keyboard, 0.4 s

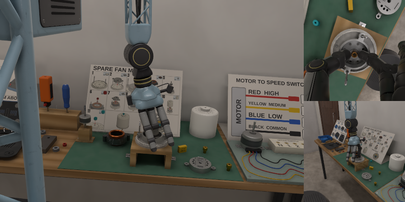R 26 397 850, 22 97 4, 30 -3 -95, 14, tips 0 -20 175, 30 103 173, 0 18 178, -30 106 172. Base. Camera 1285, 2 32 95, 100 -6 0

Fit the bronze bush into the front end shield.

> r9 index 0 3 -2 ring 0 4 -2
